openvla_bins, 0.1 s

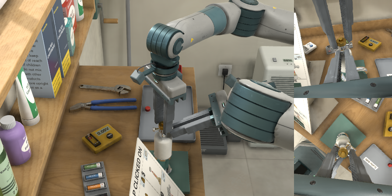R 45 69 1081, 1 78 63, -51 -54 67, 34. L 77 90 1099, -90 36 24, -4 -63 78, 10. Base. Camera 1775, -1 -78 -62

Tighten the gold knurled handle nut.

129 128 128 128 129 129 0 128 128 128 128 128 128 0 128 128 128
